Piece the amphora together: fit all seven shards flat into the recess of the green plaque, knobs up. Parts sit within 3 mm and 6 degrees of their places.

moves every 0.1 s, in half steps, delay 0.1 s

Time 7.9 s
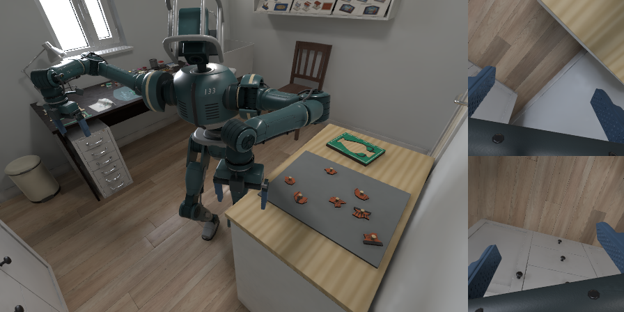C538 R339613443500600499596500473110e338568518 L500623355500600500596500474110e555577404

L551524502500484500460
L576532502500478500460
L596540504500472500460
L607546504500468500460
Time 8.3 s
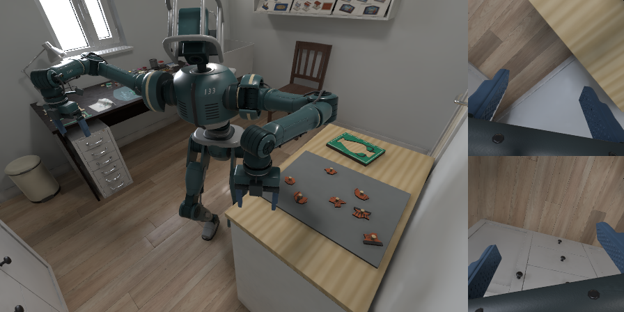C538 R339613443500600499596500473110e338568518 L513628356500600500599500487077e563580408

L611548505500466500460
L611546505500466500461
L611546503500466500500
L611548503500466500500e541516548
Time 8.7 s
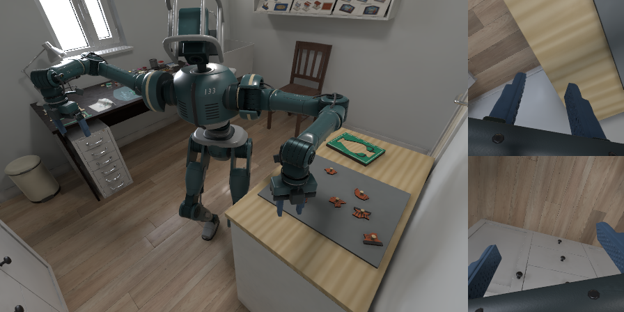C538 R339613443500600499596500473110e338568518 L537639357500600500599500512041e576587419

L613548504500466500500e535516545
L611546505500468500500
L611548505501468498500
L611546503499466498500
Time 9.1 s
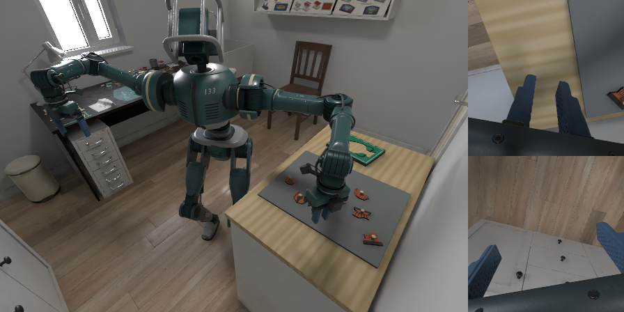C538 R339613443500600499596500473110e338568518 L561649358500600501593500536025e584592428

L611546505500466500500
L612548506500466500500
L611548503500466500500
L609546503498468499500
